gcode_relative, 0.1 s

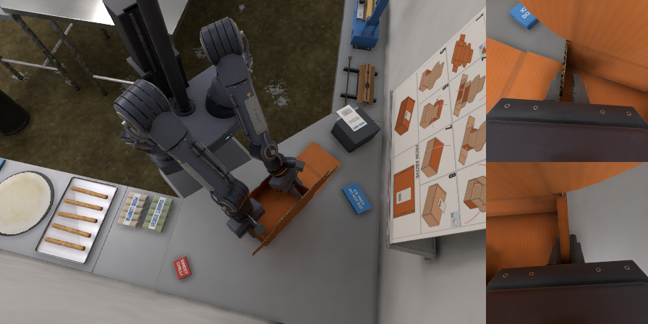R 538 -132 27, 37 2 -93, 7 -100 0, 10. L 543 72 42, 64 21 -74, 30 -95 -1, 18. Base. Camera 649 -256 948, -32 26 -91, 66 75 -2

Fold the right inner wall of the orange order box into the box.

T1 G91 G1 X0.0 Y0.0 Z0.0 A0.0 B0.0 C0.0 S8.8
T2 G91 G1 X-7.2 Y-1.7 Z17.7 A0.0 B0.0 C0.0 S18.1
